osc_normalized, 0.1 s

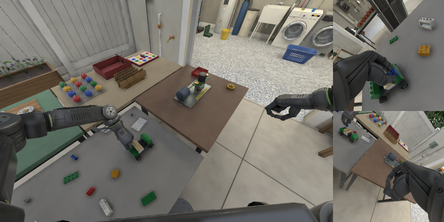R 372 -419 1091, 0 0 -100, 82 57 0, 0, tips 14 33 90, 17 42 91, 6 37 57, -8 35 50, -18 34 46. L 413 179 851, -1 0 -100, 74 68 -1, 11, tips 13 -27 104, 20 -50 105, 6 -50 105, -9 -35 47, -18 -35 43. Base. Head -4 49. Camera 130 -7 1434, 66 -5 -75, -7 -100 0

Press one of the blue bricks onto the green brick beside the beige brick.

[0.000, 0.000, 0.000, 0.000, 0.000, 0.000, 0.99, 0.000, 0.000, 0.000, 0.000, 0.000, 0.000, 0.000, 0.000, 0.000, 0.000, 0.000, 0.000, 0.000, 0.000, 0.000, 0.004, -0.004, -0.025, 0.000, -0.001, 0.007, 1.00, 0.000, 0.000, 0.000, 0.000, 0.000, 0.000, 0.000, 0.000, 0.000, 0.000, 0.000, 0.000, 0.000, 0.000, 0.000, 0.000, 0.000, 0.000, 0.000, 0.000]
